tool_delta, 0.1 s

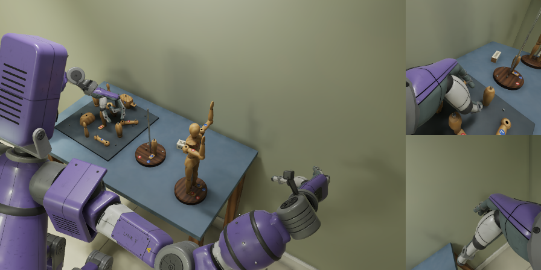R 289 735 589, -22 57 79, 96 0 27, 96, tips 15 -12 123, 21 106 124, 4 106 125, -13 107 122. L -291 1016 1072, 25 81 -54, -90 0 -43, 23, tips 15 -20 124, 15 -73 125, 7 -44 74, -10 -40 66. Base. Camera 1094, 4 71 70, 100 -6 0

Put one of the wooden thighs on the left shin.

R500500500i500500500r500500500 L508500517501499500501t501500500i500500500m500500500r500500500 B500500500
